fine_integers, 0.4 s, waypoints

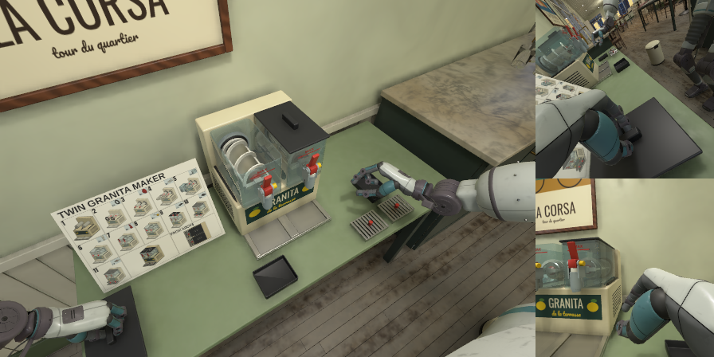R 604 -464 159, 47 59 -66, 87 -17 47, 9, tips 21 38 153, 23 80 155, 9 54 93. L 624 387 61, 0 0 -100, -1 100 0, 12, tips 21 -40 153, 34 -72 154, 9 -73 154. Base. Camera 255 80 869, 58 -31 -75, -50 -86 -2
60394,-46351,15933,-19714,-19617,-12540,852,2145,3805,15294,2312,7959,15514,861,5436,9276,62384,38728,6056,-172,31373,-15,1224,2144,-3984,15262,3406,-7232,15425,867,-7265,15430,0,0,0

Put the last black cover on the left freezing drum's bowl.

60387,-46356,15923,-19716,-19617,-12536,857,2126,3763,15298,2295,7905,15537,859,5435,9285,65103,29104,17983,-159,31389,-22,16,2365,-6413,14408,3198,-6082,15018,780,-6084,14906,5,-9,1
